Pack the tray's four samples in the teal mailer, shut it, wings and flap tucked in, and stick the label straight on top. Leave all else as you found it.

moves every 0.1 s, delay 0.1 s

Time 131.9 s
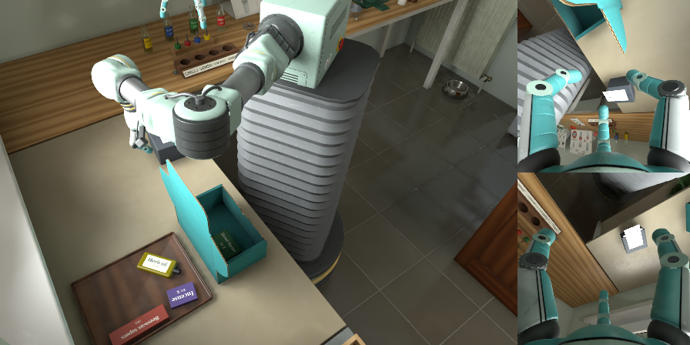C548 R454641541500600500458500409142t500418647i571541647m429541647e481602603 L441676438523595519419529449074t500545646i539477647m461477647e480611379

L482528431497537513500
L495534427498535511500e522484496
L507538427498533510500
L515539429498531509500
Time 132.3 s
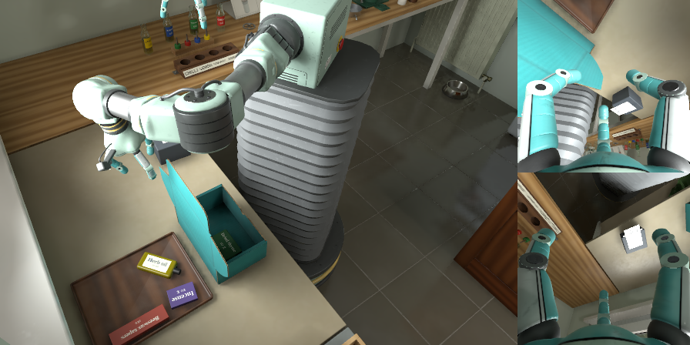C548 R454641541500600500458500409142t500418647i571541647m429541647e481602603 L432683418515598510403516485074t500545646i539477647m461477647e483606379

L522541432498529508500
L528542435498528507500
L532543437498527506500
L535544439498526506500i501500500m499500500
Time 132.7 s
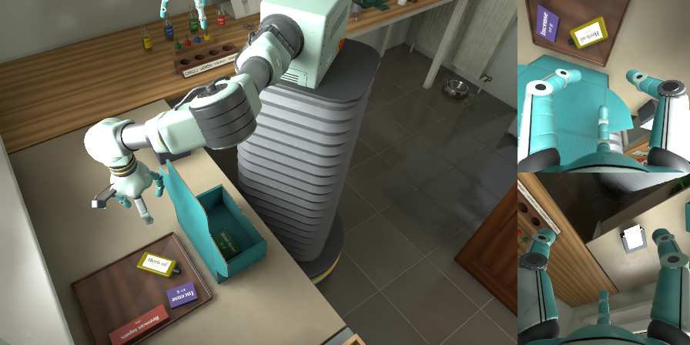C548 R454641541500600500458500409142t500418647i571541647m429541647e481603603 L437696396509599505402508517074t500545646i539477647m461477647e491602377

L536546440498524505500
L536547443498523505500e513515494
L535547449498521504500
L532546455498519504500
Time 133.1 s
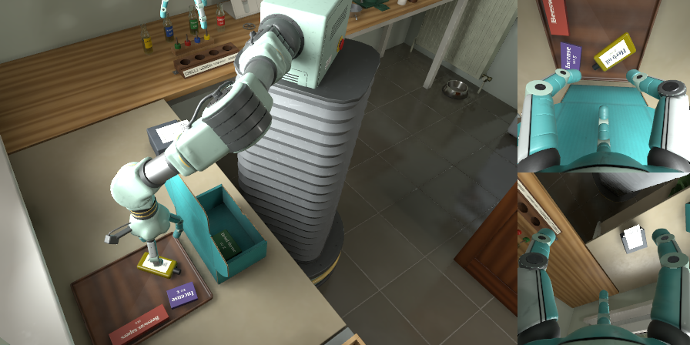C548 R454641541500600500458500409142t500418647i571541647m429541647e481603603 L447711377504600502409503542075t500545646i539477647m461477647e497603376

L527543464498515503500
L522540472499512502500
L515535481499508502500
L510530488499505501500
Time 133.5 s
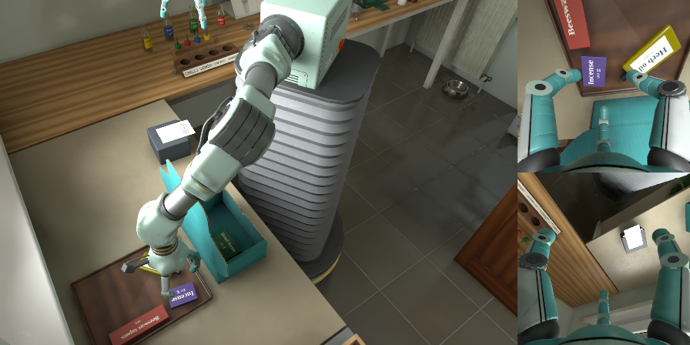C548 R454641541500600500458500409142t500418647i571541647m429541647e481603603 L455725365501600501418500558075t500545646i540477647m460477647e498610374

L506520494
hold
hold
hold
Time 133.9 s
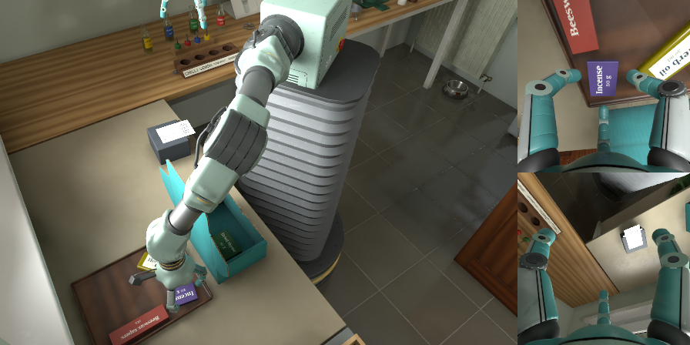C548 R454641541500600500458500409142t500418647i571541647m429541647e481603603 L457733361500600500421500561075t500545646i540477647m460477647e495615374

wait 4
L501498501
hold
hold
L501499502
L501501503
L501504503500501501500
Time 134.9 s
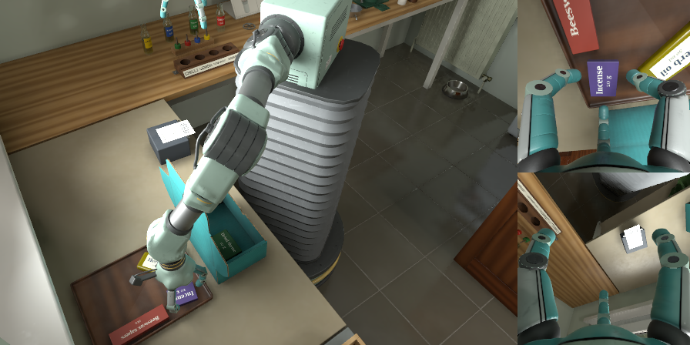C548 R454641541500600500458500409142t500418647i571541647m429541647e481603603 L458733361500600500421500561075t500545646i540477647m460477647e495615374

L501506502
L501506502
L501506501
L501506501
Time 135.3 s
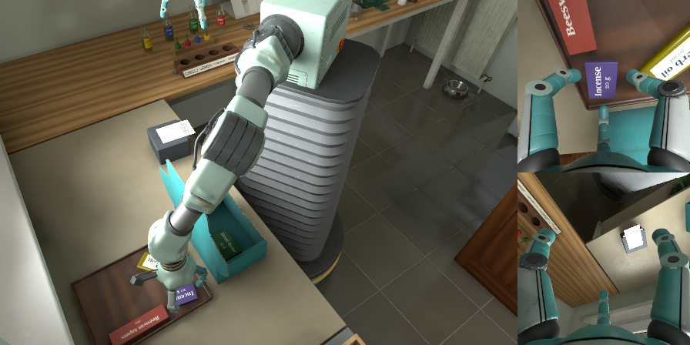C548 R454641541500600500458500409142t500418647i571541647m429541647e481603603 L457735362500600500421500562075t500545646i540477647m460477647e494616374

L501506500
L501506501
L501505501
L502505501
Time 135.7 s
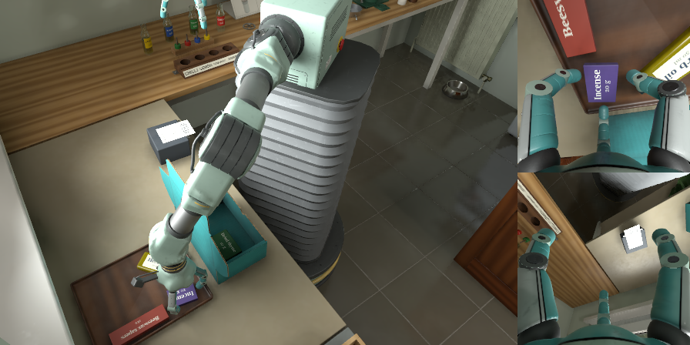C548 R454641541500600500458500409142t500418647i571541647m429541647e481603603 L457737362499600500421500562075t500545646i540477647m460477647e493618374

L501504501
L501503500
L501503500
L501503500
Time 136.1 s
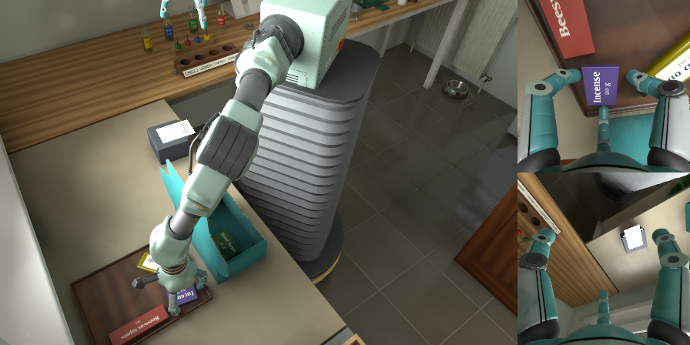C548 R454641541500600500458500409142t500418647i571541647m429541647e481603603 L457739362499600500421500562075t500545646i540477647m460477647e491619374

L501498501
L501498501
hold
hold
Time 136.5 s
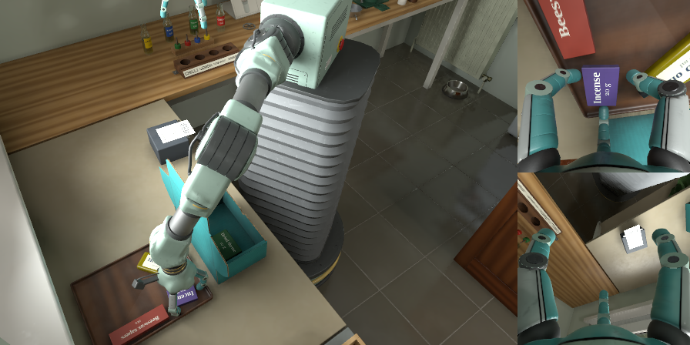C548 R454641541500600500458500409142t500418647i571541647m429541647e481603603 L457740362500600500421500562075t500545646i540477647m460477646e491619374

hold
hold
Lt500499500i498501500m502501500
Lt500490500i491505500m509505500
Lt500488500i489506500m510506500
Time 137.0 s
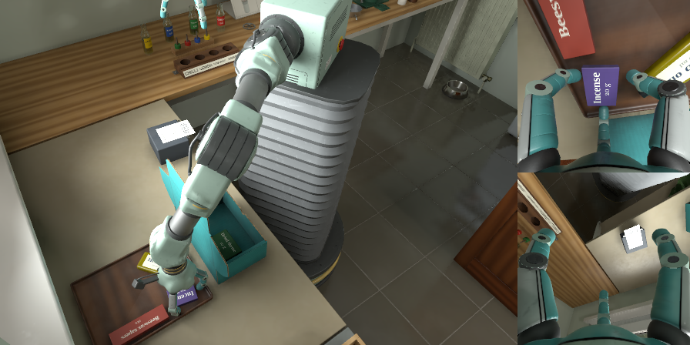C548 R454641541500600500458500409142t500418647i571541647m429541647e481603603 L457740362500600500421500562074t500545646i539478647m461477647e491619374

Lt500488500i489506500m511506500
Lt500490500i490505500m510506500
Lt500497499i495503498m505503498
Lt500493497i489507496m512507496
Lt500488495i483511492m517510493
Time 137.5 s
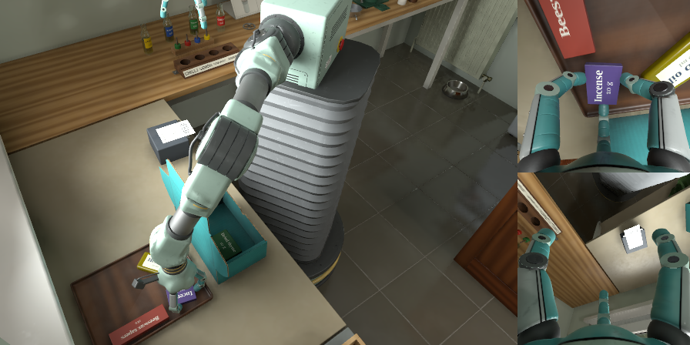C548 R454641541500600500458500409142t500418647i571541647m429541647e481603603 L458739362500600500421500562057t500535647i531481648m468481648e491619374

Li484510494
Lm513505496
Li486512494m507502498
Li487514494m505501499
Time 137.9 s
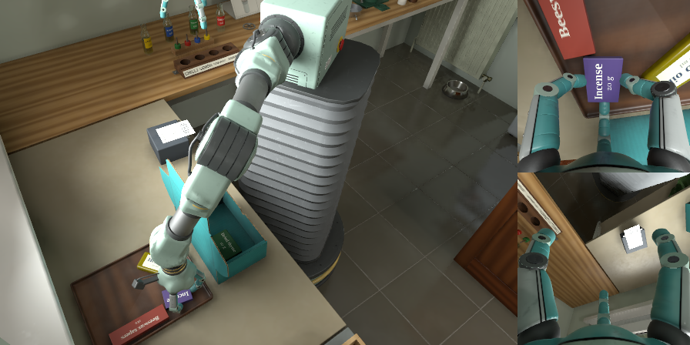C548 R454641541500600500458500409142t500418647i571541647m429541647e481603603 L457740362499600500421500562048t500534646i529481646m476487644e491619374

Li487515494m505501499
hold
Li488516494
L501497501
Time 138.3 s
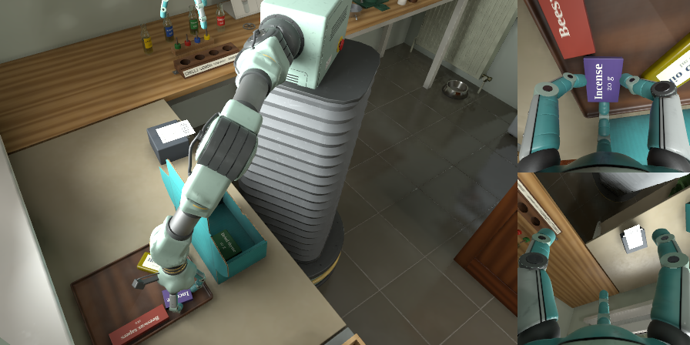C548 R454641541500600500458500409142t500418647i571541647m429541647e481603603 L457740362499600500421500562049t500534646i529481646m475486645e491619374

L500490502500499500500t500488497i489516495
L499478504500498499500
L494464510501496498500
L488451519501494498500t500487496i488516494m504500499
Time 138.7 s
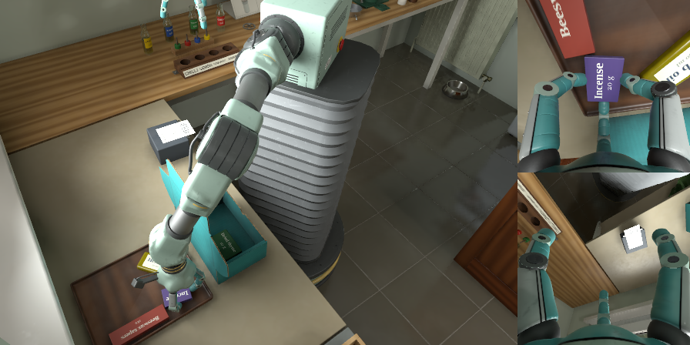C548 R454641541500600500458500409142t500418647i571541647m429541647e481603603 L457738362500600500421500561049t500534646i530482646m476486644e492618374

L480443530501490498500
L474438540500487497500e505469505
L470438547500485497500t500488496i488516494m502500500e502475505
L468439552500483496500
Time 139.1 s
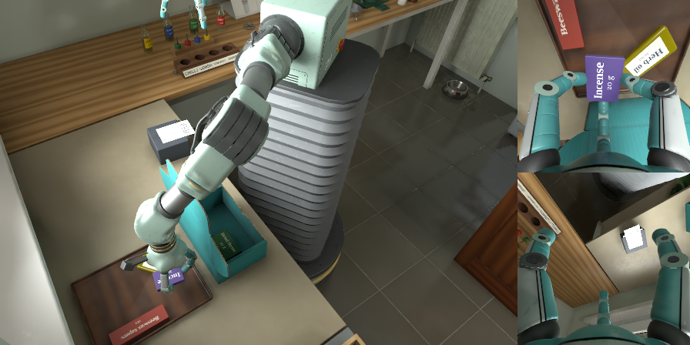C548 R454641541500600500458500409142t500418647i571541647m429541647e481603603 L452722370502600501416501554049t500534646i531483646m477486644e495608375

L468442555500482496500
L469444557500480496500
L471447560500479496500m501501500
L473448563500478496500
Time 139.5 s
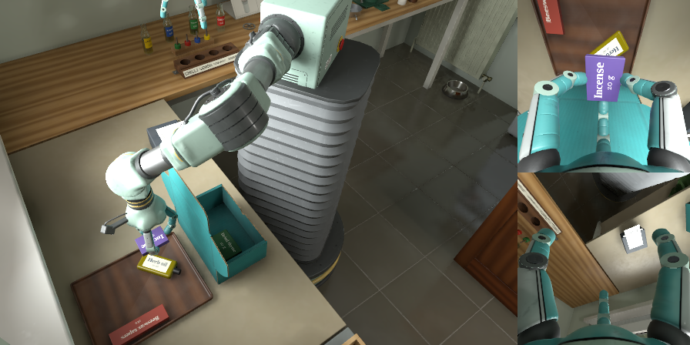C548 R454641541500600500458500409142t500418647i571541647m429541647e481603603 L442704386506600501407505537049t500535646i531483646m477486645e494602377

L478450566500477495500
L483451568500475495500t501488496m500501500
L492453571500473494500e472517504
L501456572501471494500
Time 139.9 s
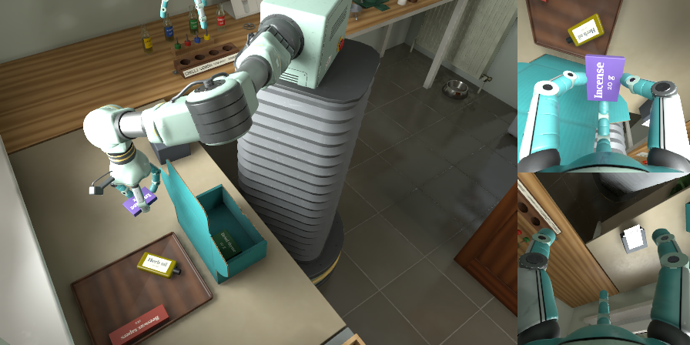C548 R454641541500600500458500409142t500418647i571541647m429541647e481603603 L434689406511599503402510514049t500535646i531483646m476486645e488602379

L515461572501468493500
L529468570502465493500
L546481560503462491500
L560495545505459490500
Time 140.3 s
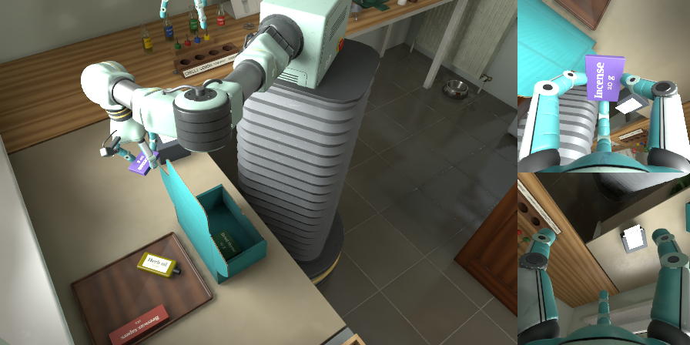C548 R454641541500600500458500409142t500418647i571541647m429541647e481603603 L436677428516598507403517482049t500535646i531483646m476486645e481607379

L569511522506460489500
L571525499506462489500
L568536479505466490500i487515494
L562542464504470493500e565478497
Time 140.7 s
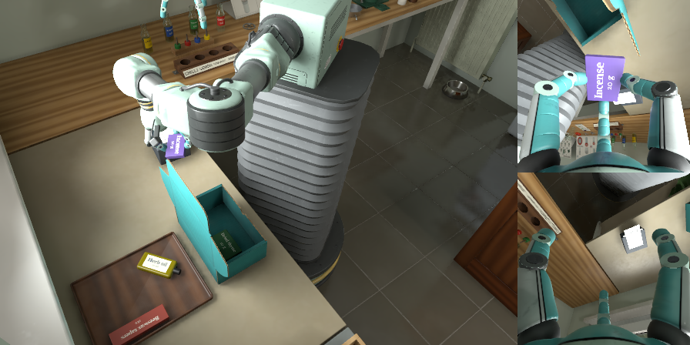C548 R454641541500600500458500409142t500418647i571541647m429541647e481602603 L455678438520596519420527446049t500535646i531483646m476486645e490604377

L554545454500474497500e560482500
L548546448495478501500e552487502
L542546444489482505500e543489503
L536545443484484509500e534494504
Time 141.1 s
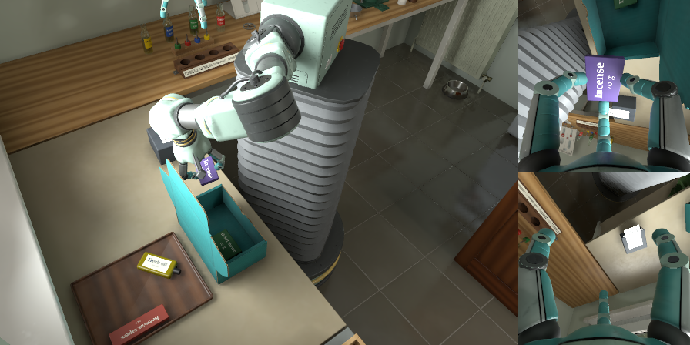C548 R454641541500600500458500409142t500418647i571541647m429541647e481603603 L472692426519595527442533425049t500535646i531483646m476486645e510597377

L529543446481487512500e528501502
L523542451479490513500t501488496m499500500e524511498
L517539461481493512500
L511537471485495510500
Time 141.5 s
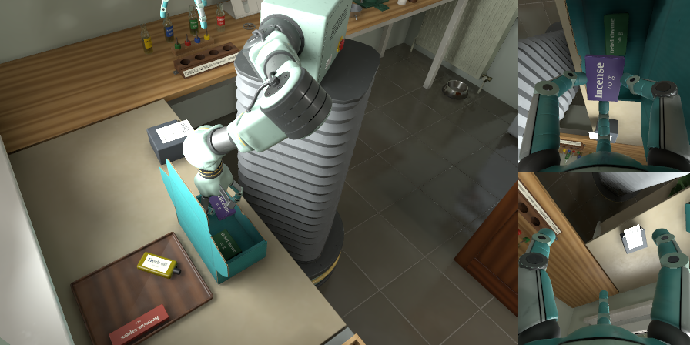C548 R454641541500600500458500409142t500418647i571541647m429541647e481603603 L481706409505599512452513413049t500535646i531483646m476486645e520597377

L506528482490497507500i486513494m509505496
hold
Lt501488497i486514494m503501499
Lt501487496i486515493
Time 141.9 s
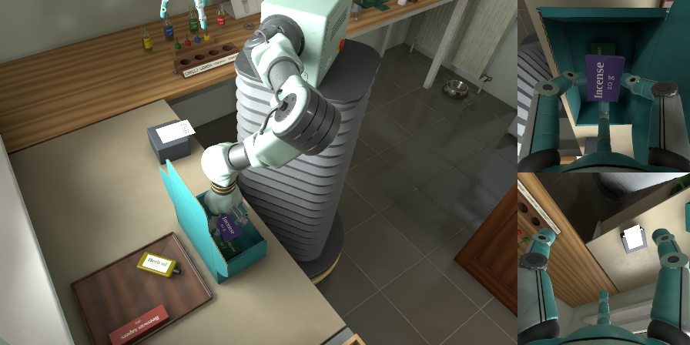C548 R454641541500600500458500409142t500418647i571541647m429541647e481603603 L484716400496600499456497410048t500535646i531483646m477487644e524604375

hold
hold
Lt501488497i487514494
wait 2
L502499500t501487496m502502499
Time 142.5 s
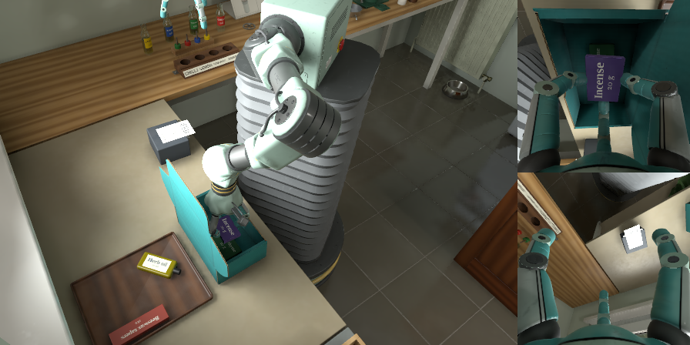C548 R454641541500600500458500409142t500418647i571541647m429541647e481603603 L484717400496600498456496410049t500535646i531483646m476487645e524605375

hold
L502499500
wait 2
L499507502500497500500
L498516504500495499500
L497529504501495498500
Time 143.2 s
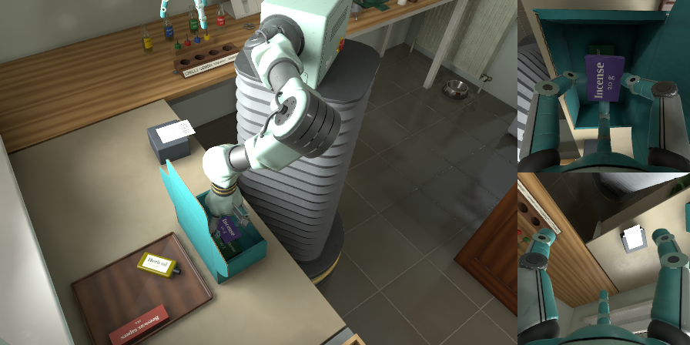C548 R454641541500600500458500409142t500418647i571541647m429541647e481603603 L484718400496600498457496410049t500535646i531483646m476487645e524605375

L498537503501497498500
L499539501501499498500
L500537500501500498500
L500530500
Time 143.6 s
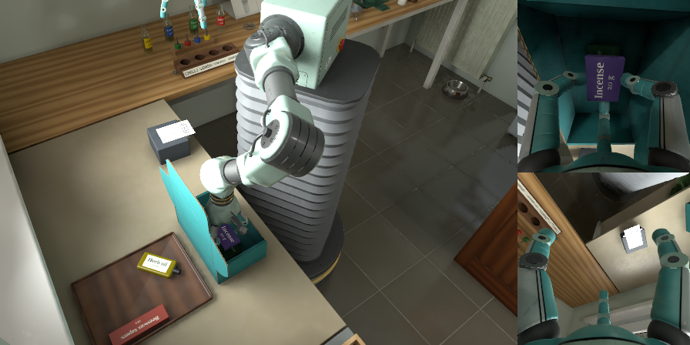C548 R454641541500600500458500409142t500418647i571541647m429541647e481603603 L483729401498600499460498408049t500535646i531483646m476487645e519615373

L500523500t501490497i489510496m502501499
Lt500497499i497504499m501500500
L501506500t500501500i501500500m499500500
Lt500502500i502500500m498499500
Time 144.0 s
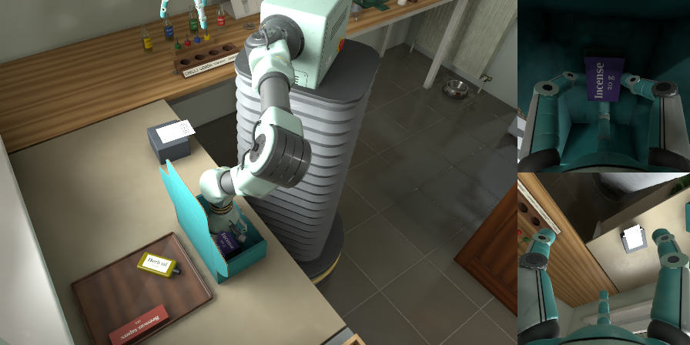C548 R454641541500600500458500409142t500418647i571541647m429541647e481603603 L482736401499600499460499408050t500536646i531482646m476487645e514621372

Lt500503500i503499500m497498500
Lt500504500i504499500m496497500
Lt500505500i504497500m492495501
Lt500503500i502498500m492495501
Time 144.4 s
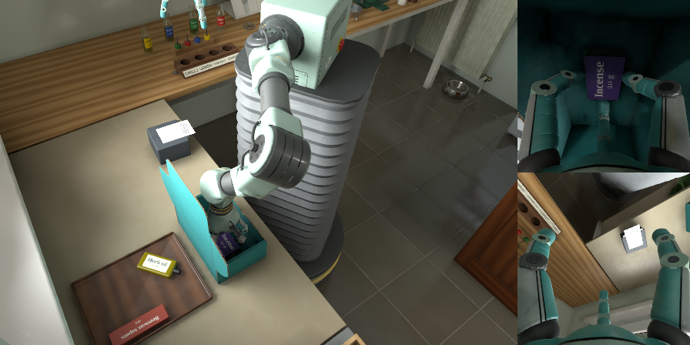C548 R454641541500600500458500409142t500418647i571541647m429541647e481603603 L482737401500600499460499408058t500540646i534481646m472485645e514622372

Lm493495501
Lm496497501
hold
hold
L501488502501500499500
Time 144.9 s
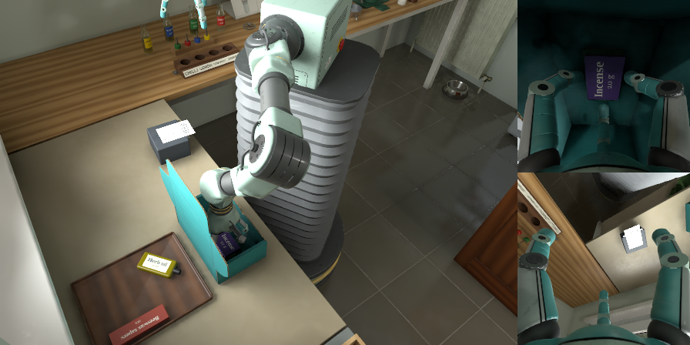C548 R454641541500600500458500409142t500418647i571541647m429541647e481603603 L482737401500600499460499408066t500542646i536480646m465480646e514622372

L500475504501499499500
L498458509503498497500
L496447517505496496500i501499500m499499500
L491441529509494492500
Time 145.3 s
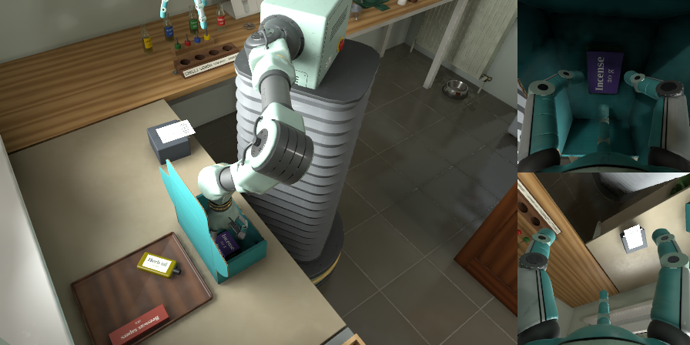C548 R454641541500600500458500409142t500418647i571541647m429541647e481603603 L482731402501600500461501408067t500542646i536480646m464480646e515618372

L486440541512491489500t500501500
L480443552514489486500
L475447558515487485500i501499500m499499500
L471450561513487485500
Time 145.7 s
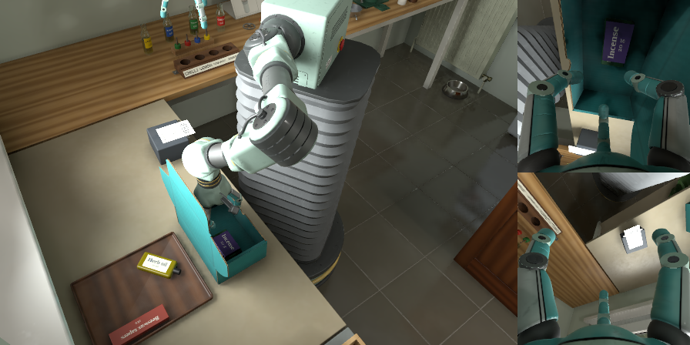C548 R454641541500600500458500409142t500418647i571541647m429541647e481603603 L478714412510599511469513406068t500542646i536479646m464479646e514608374

L467452561510487486500t500501500i501499500m499499500
L462450557506487489500
L458449551501487491500i501500500m499500500e447524503
L452447540496487495500e446524506
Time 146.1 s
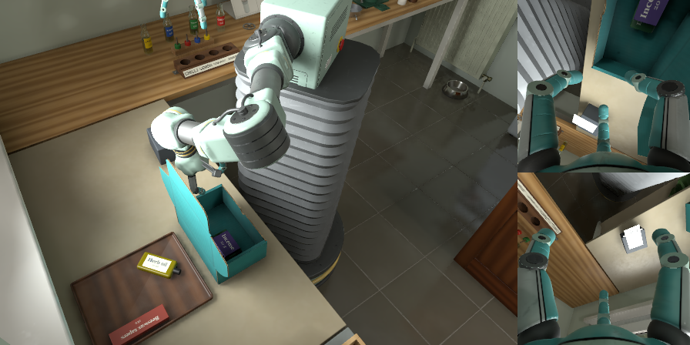C548 R454641541500600500458500409142t500418647i571541647m429541647e481603603 L469699430522595524485527405070t500543646i537478646m463478646e502611374

L446447528492487498500t500501501i501500501e443524510
L441451507489487501500
L439459487488487503500t500502500i501499500m498499500
L443474464488487504500t500501500
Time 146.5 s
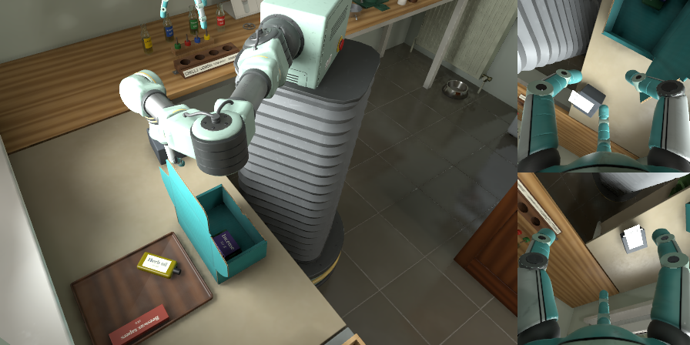C548 R454641541500600500458500409142t500418647i571541647m429541647e481602603 L453683440523595520499521402072t500544647i538478647m462478646e487617376

L450490449489488505500t500501500i501499500
L461508438490490505500
L471522433492492506500t500501500i501500500
L481536433493493507500i501500500
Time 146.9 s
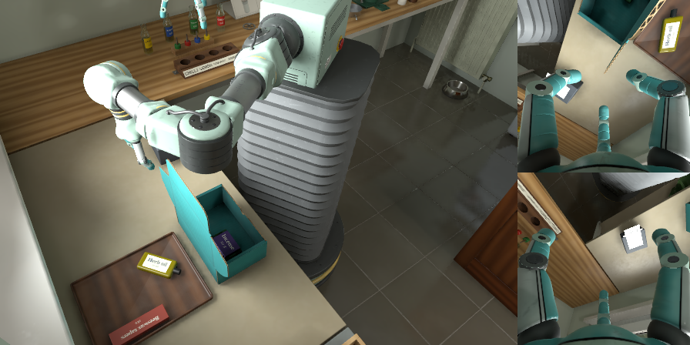C548 R454641541500600500458500409142t500418647i571541647m429541647e481602603 L436678427517598512511510401075t500545647i539477647m461477646e482617377

L489546435494494507500t500501500m499499501e515499496
L496554440494495507500
L501559445495496506500t500501500i501499500m499499500
L506563450495497506500
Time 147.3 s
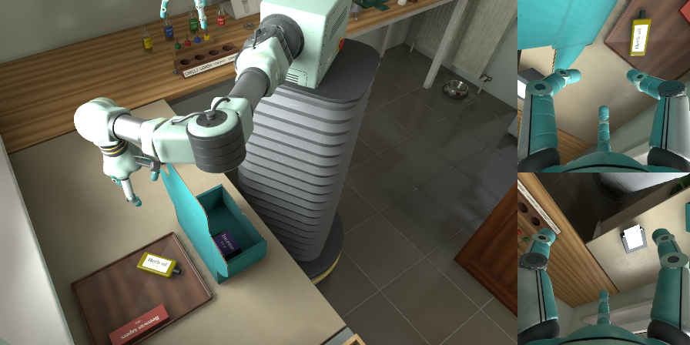C548 R454641541500600500458500409142t500418647i571541647m429541647e481603603 L430691407510599506517505402076t500546647i540477647m460477647e488616376

L508564454496497506500
L510564460496498505500
L509561467497498505500
L508555475
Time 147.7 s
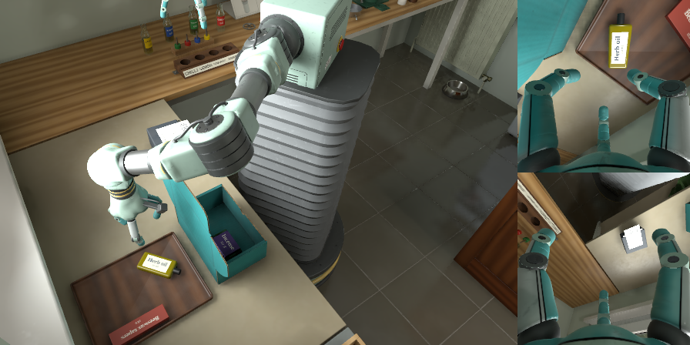C548 R454641541500600500458500409142t500418647i571541647m429541647e481603603 L431711392504600503520502402078t500547647i540476647m460476646e489617375

L507549482
L505540488499499502500
L504532493
L503520497
